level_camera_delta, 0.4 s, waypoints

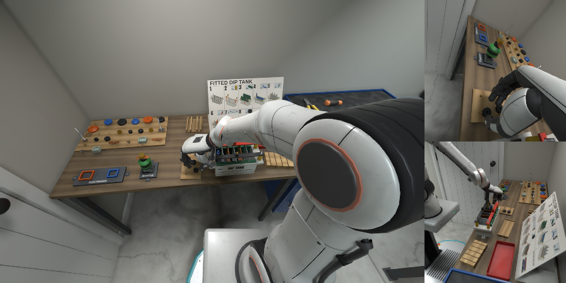R -76 647 425, 0 100 -1, -91 0 42, 34, tips 21 39 177, 34 94 178, 9 94 178, -14 57 94, -30 56 85. Base. Camera 710, 0 75 66, 100 0 0

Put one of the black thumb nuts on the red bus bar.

R501532501500500500499t500502500i500499500m500499500r500500500l500500500 B500500500
